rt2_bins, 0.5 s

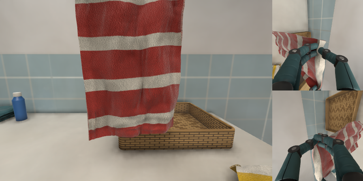R 484 -102 551, 82 0 -57, -57 -1 -82, 0, tips 0 -7 143, 12 -2 141, -12 7 144. L 476 111 549, 82 1 -58, 58 0 82, 0, tips 0 8 144, 12 -6 145, -12 -7 145. Base. Head 0 10. Camera 201 0 295, 99 0 -17, 0 -100 0

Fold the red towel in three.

0 128 128 128 128 128 128 254 128 128 128 128 128 128 128 128 128 128 128 128 128 128 128 255 128 128 128 128 128 128 128 128 128 133 189 128 128 128
